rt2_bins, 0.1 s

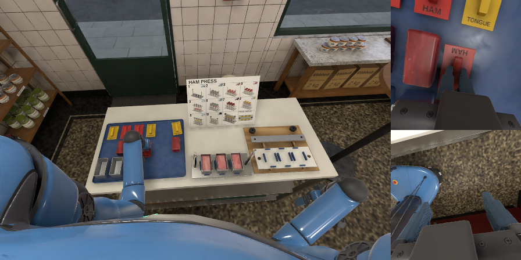R 317 -444 982, 0 0 -100, 23 -97 0, 94. L 464 375 891, 25 8 -97, 30 -96 0, 13. Base. Camera 99 13 1744, 54 10 -84, 19 -98 0

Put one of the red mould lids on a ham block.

0 128 128 128 128 128 128 0 128 128 132 128 128 128 238 128 128 128
